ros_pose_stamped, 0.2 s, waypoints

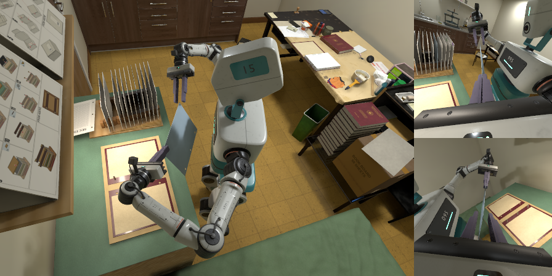R 325 -91 371, -8 89 -44, 88 -15 -46, 30. L 353 171 336, -32 -90 -30, -87 15 46, 1. Base. Camera 249 690 1151, -7 -59 -80, -99 -5 12
right_pose: {position: {x: 0.3248, y: -0.0908, z: 0.3711}, orientation: {x: -0.720, y: -0.452, z: -0.240, w: 0.469}}
right_gripper: {position: 0.0299}
left_pose: {position: {x: 0.3534, y: 0.1712, z: 0.3361}, orientation: {x: 0.616, y: -0.523, z: 0.209, w: 0.551}}
left_gripper: {position: 0.0006}
base: {forward: 0.0000, left: 0.0000, turn_left: 0.000}

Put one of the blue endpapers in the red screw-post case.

right_pose: {position: {x: 0.3227, y: -0.0583, z: 0.3542}, orientation: {x: -0.721, y: -0.453, z: -0.242, w: 0.466}}
left_pose: {position: {x: 0.3532, y: 0.1711, z: 0.3369}, orientation: {x: 0.617, y: -0.520, z: 0.216, w: 0.550}}
left_gripper: {position: 0.0007}
